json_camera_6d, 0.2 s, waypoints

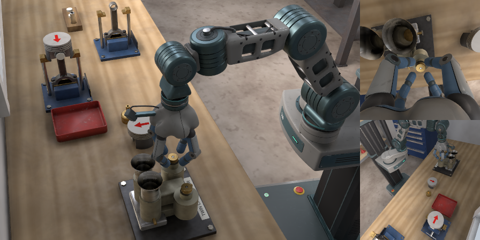R -16 83 1033, -3 76 65, 59 -52 62, 37, tips 0 -28 157, 28 0 157, 0 28 157, -28 0 157. Camera 875, 3 -76 -65
{"arm": {"position": [-0.016, 0.083, 1.033], "rotation": [-0.805, -0.403, 0.435, 0.592, -0.515, 0.620], "gripper": 0.037, "thumb": [0.000, -0.028, 0.157], "index": [0.028, 0.000, 0.157], "middle": [0.000, 0.028, 0.157], "ring": [-0.028, 0.000, 0.157]}}

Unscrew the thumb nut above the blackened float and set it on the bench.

{"arm": {"position": [-0.017, 0.087, 1.037], "rotation": [-0.805, -0.404, 0.435, 0.593, -0.514, 0.620], "gripper": 0.038, "thumb": [0.000, -0.029, 0.157], "index": [0.028, 0.000, 0.157], "middle": [0.000, 0.029, 0.157], "ring": [-0.028, 0.000, 0.157]}}
